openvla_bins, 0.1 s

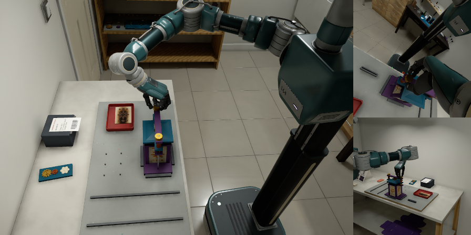R -73 -43 992, -5 71 71, 100 -2 9, 22, tips 15 26 124, 24 64 125, 6 62 125, -10 40 63, -21 39 58. Base. Camera 916, 6 -70 -71

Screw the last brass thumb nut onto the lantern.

128 128 128 129 120 120 40 128 135 126 127 127 127 128 126 126 128 128 128 128 128 127 128 128 128
